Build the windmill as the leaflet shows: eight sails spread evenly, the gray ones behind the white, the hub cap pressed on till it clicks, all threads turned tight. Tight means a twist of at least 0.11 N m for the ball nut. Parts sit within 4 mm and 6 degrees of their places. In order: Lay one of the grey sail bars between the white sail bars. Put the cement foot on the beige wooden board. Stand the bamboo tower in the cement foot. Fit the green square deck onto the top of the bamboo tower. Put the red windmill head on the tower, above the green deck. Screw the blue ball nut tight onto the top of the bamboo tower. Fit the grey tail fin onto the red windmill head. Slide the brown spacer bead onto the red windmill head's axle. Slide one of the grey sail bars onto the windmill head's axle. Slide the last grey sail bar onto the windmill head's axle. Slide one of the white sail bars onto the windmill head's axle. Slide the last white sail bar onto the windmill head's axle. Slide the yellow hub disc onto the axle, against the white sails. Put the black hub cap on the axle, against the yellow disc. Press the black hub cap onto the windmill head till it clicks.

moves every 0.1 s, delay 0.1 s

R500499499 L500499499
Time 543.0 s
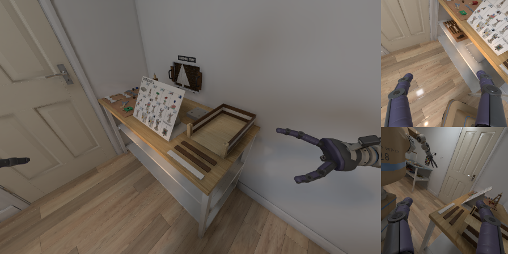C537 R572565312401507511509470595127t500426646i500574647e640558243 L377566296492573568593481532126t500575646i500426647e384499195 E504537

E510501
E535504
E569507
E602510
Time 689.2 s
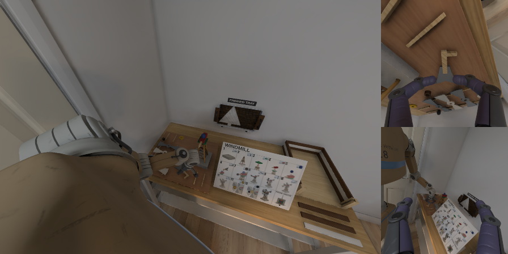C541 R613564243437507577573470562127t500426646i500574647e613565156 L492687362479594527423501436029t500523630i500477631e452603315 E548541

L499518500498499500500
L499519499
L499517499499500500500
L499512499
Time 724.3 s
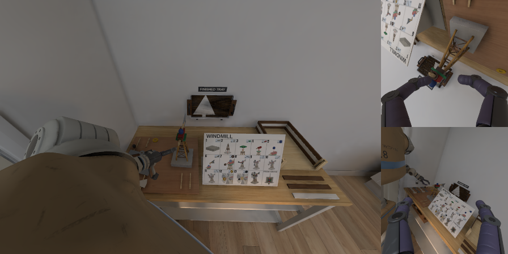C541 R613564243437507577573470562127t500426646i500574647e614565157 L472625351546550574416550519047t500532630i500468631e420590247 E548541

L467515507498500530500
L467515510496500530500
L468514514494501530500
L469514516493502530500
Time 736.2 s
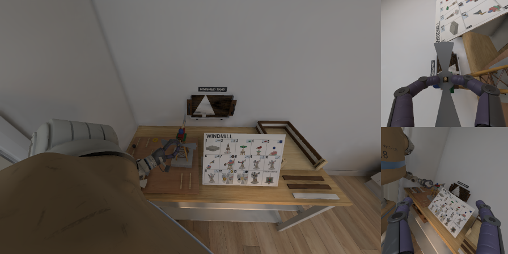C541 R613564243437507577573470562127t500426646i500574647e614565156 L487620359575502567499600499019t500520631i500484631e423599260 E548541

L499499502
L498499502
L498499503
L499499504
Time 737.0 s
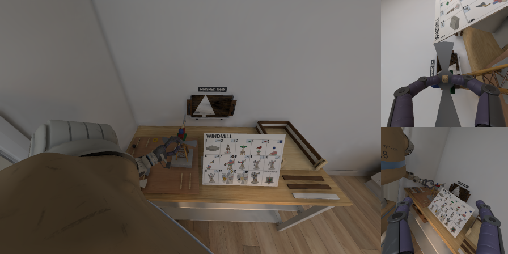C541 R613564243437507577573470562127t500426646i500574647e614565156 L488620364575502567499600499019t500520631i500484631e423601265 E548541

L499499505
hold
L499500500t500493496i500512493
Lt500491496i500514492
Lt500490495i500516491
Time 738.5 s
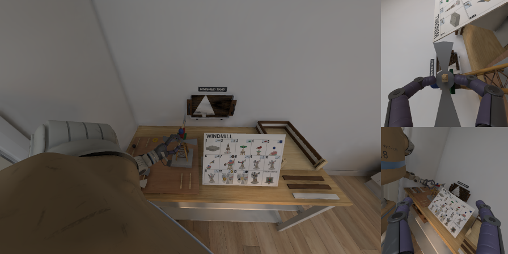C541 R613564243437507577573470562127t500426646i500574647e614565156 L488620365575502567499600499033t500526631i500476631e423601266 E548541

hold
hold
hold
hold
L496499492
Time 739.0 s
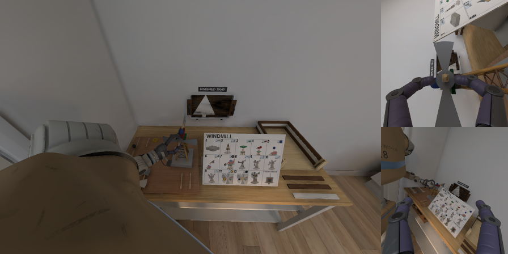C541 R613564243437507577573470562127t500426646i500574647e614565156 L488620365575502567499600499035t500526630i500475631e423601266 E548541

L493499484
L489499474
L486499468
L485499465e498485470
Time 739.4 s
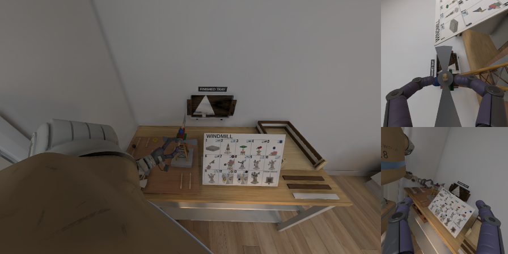C541 R613564243437507577573470562127t500426646i500574647e614565156 L485620355574502567498600498035t500526630i500475631e421597257 E548541

L486499467
L488499473500501499500
L490500481
L494500490
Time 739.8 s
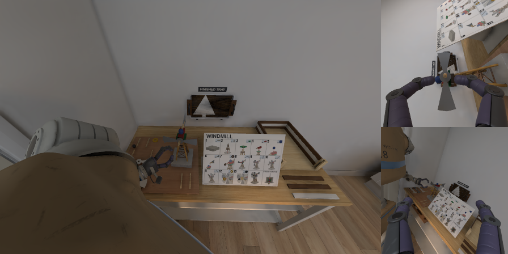C541 R613564243437507577573470562127t500426646i500574647e614565157 L480620344575502566499600498035t500526630i500475631e420591248 E548541

hold
L499499500
hold
hold
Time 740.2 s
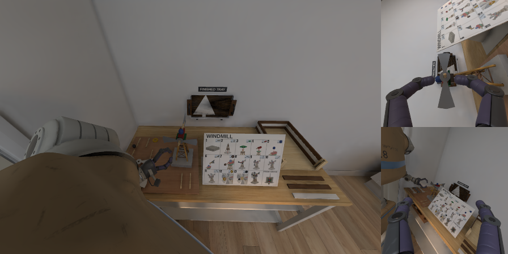C541 R613564243437507577573470562127t500426646i500574647e614565157 L480620343575502566499600498035t500526630i500475631e420591247 E548541

hold
R498496500 L499497500
R498490500e500492500 L499491500e497490501
R498482500e500483500 L498484500e494480502
R498475500e500477500 L498477500e492473502
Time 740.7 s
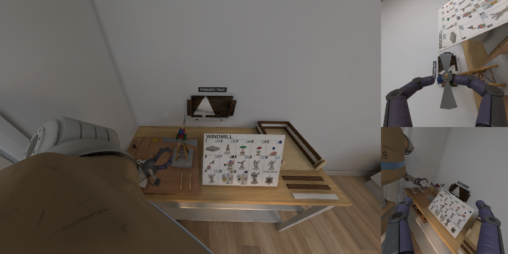C541 R613563243437507577573470562127t500426646i500574647e614565157 L480620343575502566499600499035t500526630i500475631e419590248 E548541

R498472500e501476500 L498472500e493473500
R498472500e501476500 L499472500e494474500
R498476500e500478500 L499477500e496476501
R498477500e500478500 L499478500e496476501
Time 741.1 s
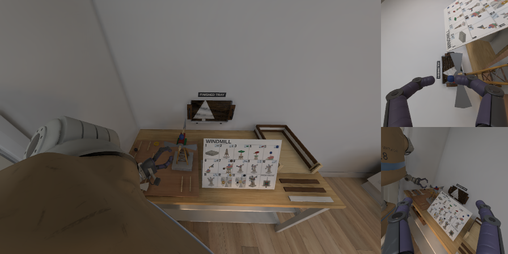C541 R613562243437507577573470562127t500426646i500574647e614564157 L480618344575502566499600498035t500526630i500475631e417589248 E548541

R499477500e500478500 L498477500e495475501
R499478500e500479500 L498479500e495476502
R498484500e499481500 L498485500e496479504
L498493500e497487503
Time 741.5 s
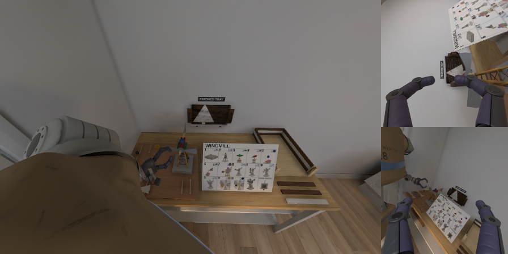C541 R614563243437507577573470562127t500426646i500574647e614564157 L480619344575502566499600498035t500526630i500475631e415588249 E548541

Le498496501
hold
hold
hold
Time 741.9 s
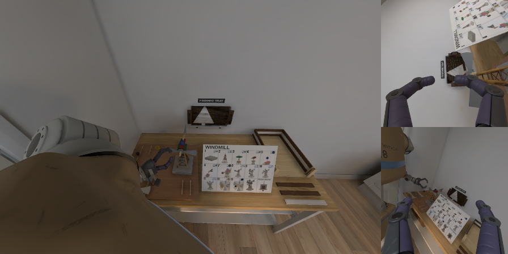C541 R614564243437507577573470562127t500426646i500574647e614565157 L480620344575502566499600498035t500526630i500475631e414588250 E548541

L497501500501498505500t500506500i500494500
L494504501503497510500t500507500i500493500
L491507501504496517500
L488511503505496522500
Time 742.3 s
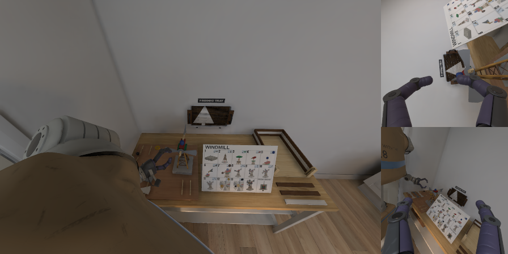C541 R614564243437507577573470562127t500426646i500574647e614565157 L478622344572510569485599502046t500532630i500469631e414586248 E548541

L486515504505496526500
L484517505505497528500
L483518506505498529500
L483521507504499530500
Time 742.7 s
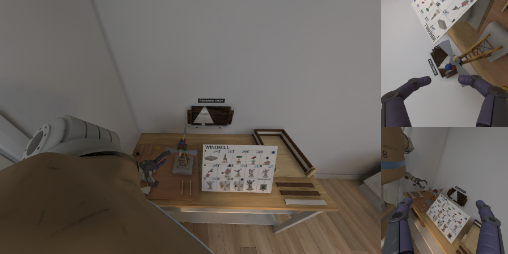C541 R614564243437507577573470562127t500426646i500574647e614565157 L473629346562528573453588507048t500533630i500468631e413584247 E548541

L482522508502500530500
L482522508501502529500
L481522508501504530500
L481522508500505529500
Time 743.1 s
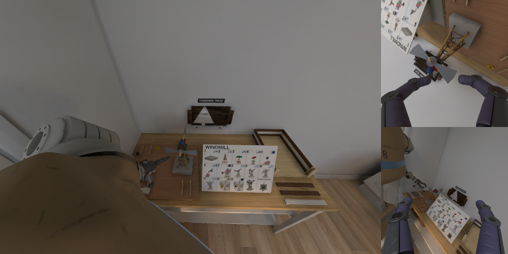C541 R614564243437507577573470562127t500426646i500574647e614565157 L465640350545551573418555512049t500533630i500468631e412586249 E548541

L479522507499505529500
L479522507498506529500
L479522506497507529500
L479522506495508529500
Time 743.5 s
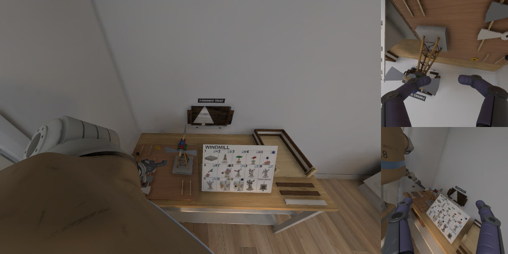C541 R614564243437507577573470562127t500426646i500574647e614565157 L456650352527568569404518520049t500533630i500468631e412589255 E548541

L479521505494509528500
L479519505494510527500
L479519504493511527500
L479519503492511527500
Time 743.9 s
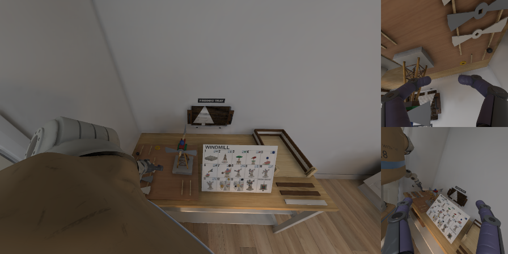C541 R614564243437507577573470562127t500426646i500574647e614565157 L447659354506580560408482534049t500533630i500468631e412592263 E548541

L479518502491511526500
L479516502490511525500
L479515502489512525500
L479516500488513525500
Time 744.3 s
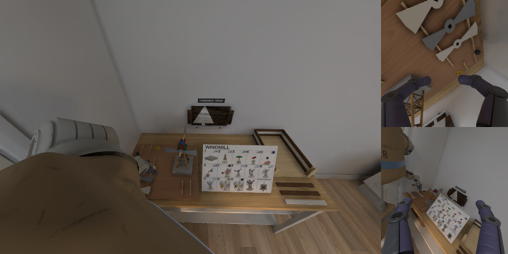C541 R614564243437507577573470562127t500426646i500574647e614565157 L438667355485586549427457553049t500533630i500468631e410594274 E548541

L479515499487512524500
L480513499486512523500
L481511499485512522500
L482511498484512522500
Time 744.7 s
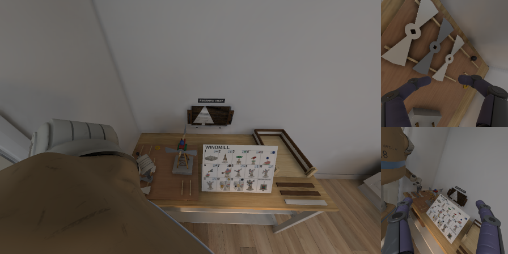C541 R613564243437507577573470562127t500426646i500574647e614565156 L429673354463585537455449573049t500533630i500468631e408593290 E548541

L483510497483511521500
L484509497482511521500
L485509496481510520500
L487508497480509519500
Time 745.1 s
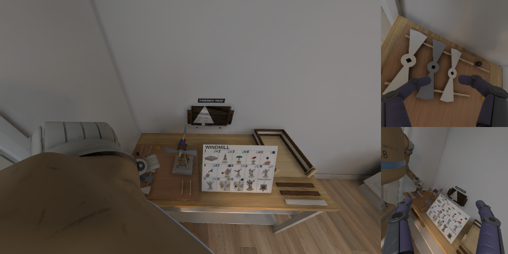C541 R613564243437507577573470562127t500426646i500574647e614565156 L422677352442578524483460590049t500533630i500468631e413595300 E548541

L489508497478508518500
L491508497478507517500
L494507497479506515500
L496506499481504513500
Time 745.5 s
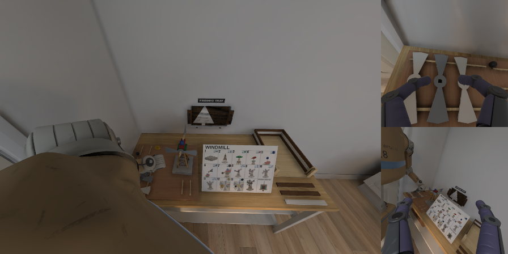C541 R613564243437507577573470562127t500426646i500574647e614565156 L418681351426567508500488599049t500533630i500468631e425600307 E548541

L498510500488502508500
L499514500494501503500
L499510499
hold
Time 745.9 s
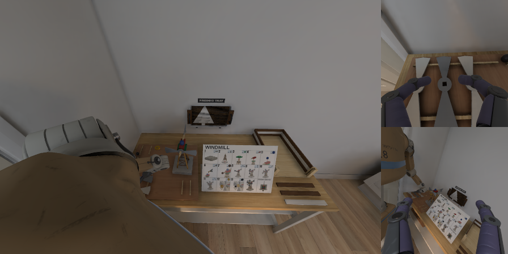C541 R613564243437507577573470562127t500426646i500574647e614565156 L417685351421561502503500600049t500533630i500468631e434601311 E548541

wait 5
L500499499
hold
L500500499
hold
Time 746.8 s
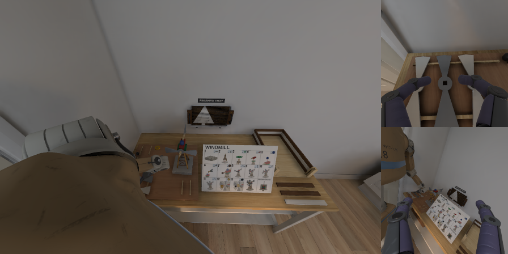C541 R613564243437507577573470562127t500426646i500574647e614565156 L418685351421562502503500600049t500533630i500468631e434601311 E548541

hold
L497505500t500495500i500505500
L495512500
L495516500i500505500
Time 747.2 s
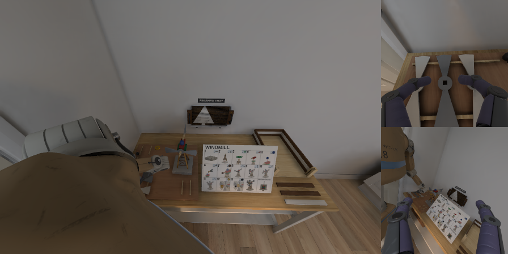C541 R613564243437507577573470562127t500426646i500574647e614565156 L417686351421562502503500600047t500532630i500468631e435602312 E548541

L496517500t500494500i500505500
L497516500i500505500
L498512500i500505500
L499506500t500498500i500505500
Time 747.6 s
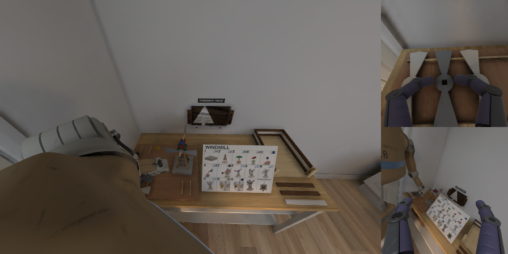C541 R613564243437507577573470562127t500426646i500574647e614565156 L416694351421562502503500600032t500524630i500476631e445603315 E548541

Lt500498500i500505500
Lt500498500i500505500
Lt500497500i500505500
Lt500497500i500505500
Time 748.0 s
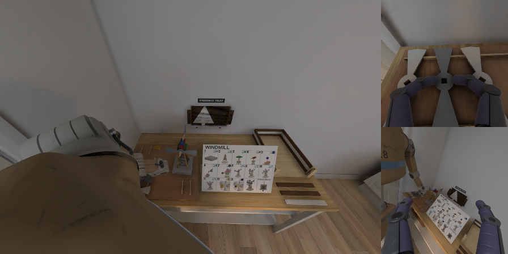C541 R613564243437507577573470562127t500426646i500574647e614565156 L416695351421562502503500600024t500522630i500481631e446603315 E548541

Lt500496500i500505500
Lt500501500i500501500
Lt500498498i500505497
Lt500496497i500508495
hold
L500498499t500494498i500509496
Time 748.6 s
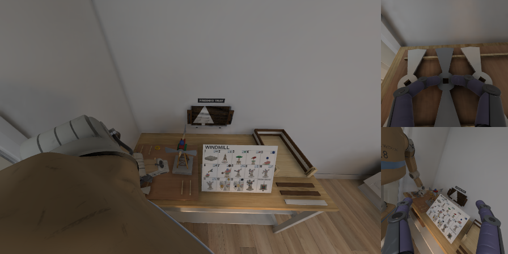C541 R613564243437507577573470562127t500426646i500574647e614565156 L416695351421562502503500600020t500520630i500484630e446603315 E548541

L500489499
L499478499
L498472499501499500500t500493497i500510495
L498471499504498498500t500492496i500512494
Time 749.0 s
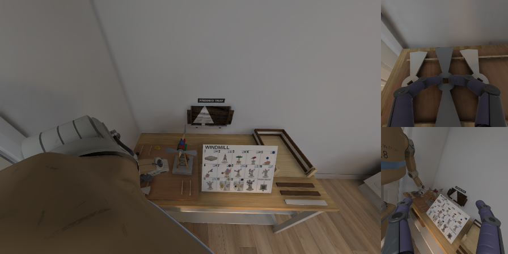C541 R613564243437507577573470562127t500426646i500574647e614565156 L416690351422562502503500600019t500520630i500484631e435602312 E548541

L501475499511495495500t500491496i500513493
L505480498517492491500t500490495i500515492
L511483496522491488500t500489494i500517491
L517483494524491487500t500488493i500518489
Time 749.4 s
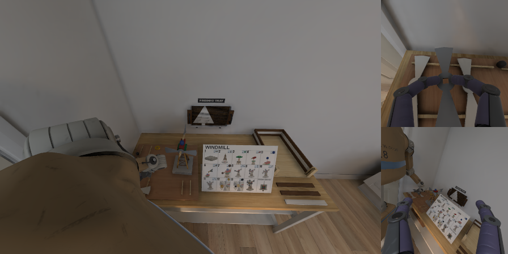C541 R613564243437507577573470562127t500426646i500574647e614565156 L418681350427568508494483598019t500520630i500484631e422599305 E548541

L524481493524490485500
L529480492523491484500
L535478491523491482500
L539478490521492482500e485482517
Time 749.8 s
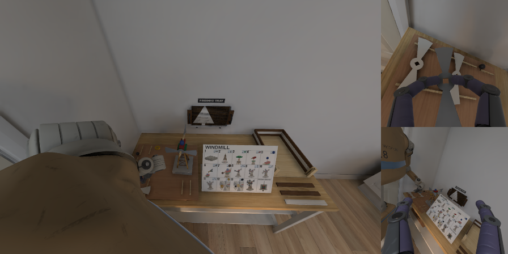C541 R613564243437507577573470562127t500426646i500574647e614565156 L429673348442577525474454585019t500520630i500484631e413594302 E548541

L543476490520492480500
L544475489519492479500
L546475489518492478500
L546475490516491477500
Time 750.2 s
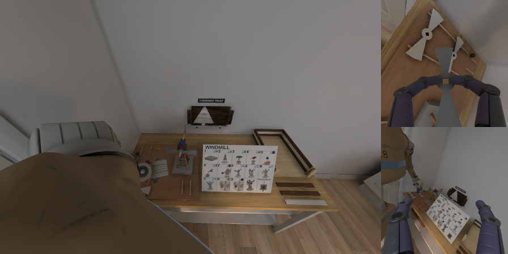C541 R613564243437507577573470562127t500426646i500574647e614565157 L448663344461582543450443565019t500520630i500484631e411584318 E548541

L545474492514491476500
L545474493513490475500
L542475496511490474500
L539477499509489473500
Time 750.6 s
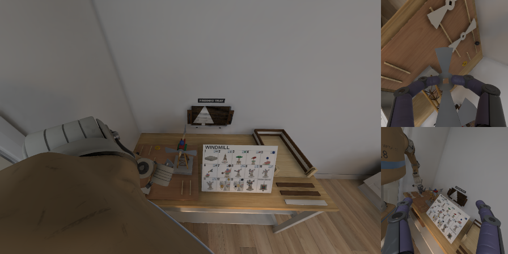C541 R613564243437507577573470562127t500426646i500574647e614565156 L468653341483581556424453545019t500520630i500484631e420579331 E548541

L534480503507488473500
L528484506506487474500t500489494i500516491
L520488510504487476500t500493496i500511494
L512492513502488479500t500494497i500509496
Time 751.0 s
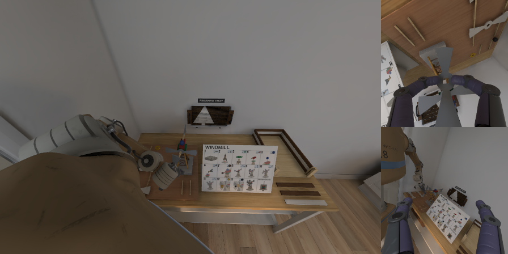C541 R613564243437507577573470562127t500426646i500574647e614565156 L482645343503578563405482527019t500520630i500484631e425575338 E548541

L506496515501491485500
L503498516500494491500
L502499517
L501499517500499499500
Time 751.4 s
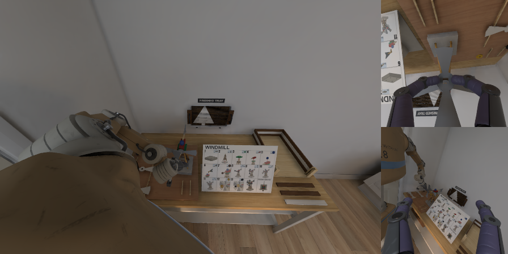C541 R613564243437507577573470562127t500426646i500574647e614565156 L485644350510576565401500515019t500520630i500484631e425571340 E548541

L500499511
hold
hold
hold
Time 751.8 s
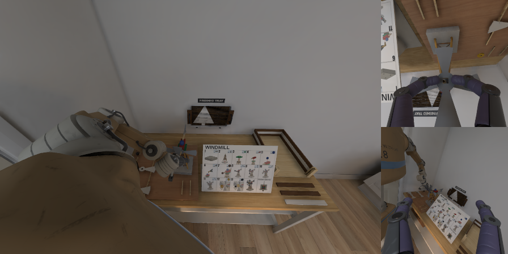C541 R613564243437507577573470562127t500426646i500574647e614565156 L486644354510576565401500515019t500520630i500484631e425570340 E548541

hold
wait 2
L501501499499499500500
L503501501498499501500
L502500504
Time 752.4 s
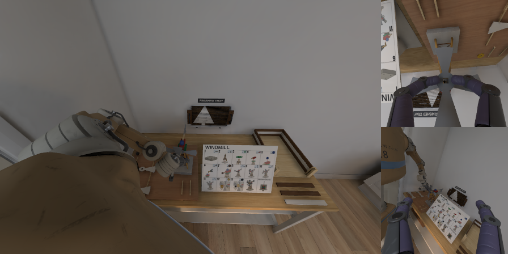C541 R613564243437507577573470562127t500426646i500574647e614565156 L486644354509577564401500514019t500520630i500484631e423572338 E548541

L501499508
L501499510500500500500
L501499509
L501498506
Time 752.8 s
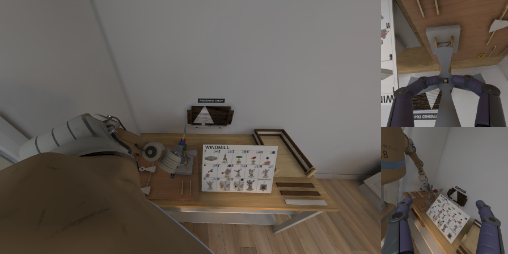C541 R613564243437507577573470562127t500426646i500574647e614565156 L487645357508577563401499514019t500520630i500484631e421575335 E548541

L500498504
L499498502
L497499502
L498499502
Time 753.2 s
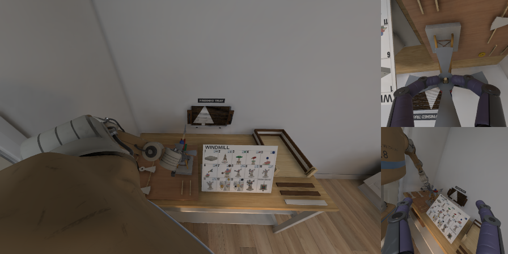C541 R613564243437507577573470562127t500426646i500574647e614565156 L487644359508577563401499514019t500520630i500484631e420575334 E548541

L500499503
L502499505
L501500508
L500499508
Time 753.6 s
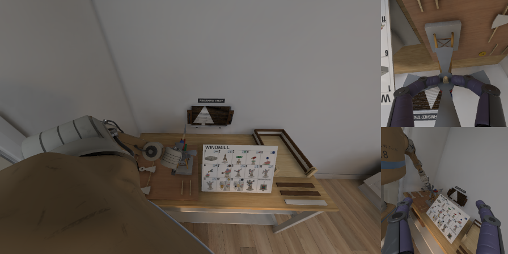C541 R613564243437507577573470562127t500426646i500574647e614565156 L488645361508577563401499514019t500520630i500484631e419577332 E548541

L500499506
L499499503
L499499501
hold
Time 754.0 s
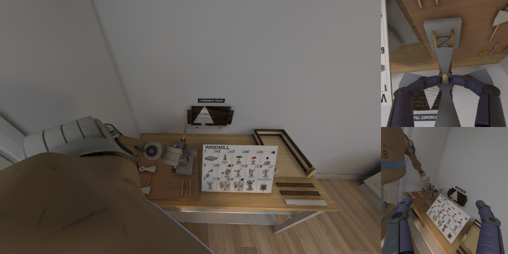C541 R613564243437507577573470562127t500426646i500574647e614565156 L488645363508577563401499514019t500520630i500484631e418579330 E548541

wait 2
Lt500497499i500505498
Lt500500499i500501500
Lt500502500i500498500
Lt500505500i500495500
